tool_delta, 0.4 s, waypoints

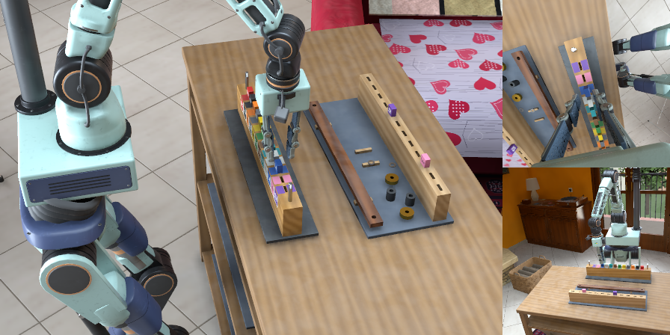R 47 1026 1310, -1 99 11, -98 1 -21, 30. Base. Camera 1169, -1 63 77, 100 1 0

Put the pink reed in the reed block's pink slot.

R505435458499503500500 B500500500
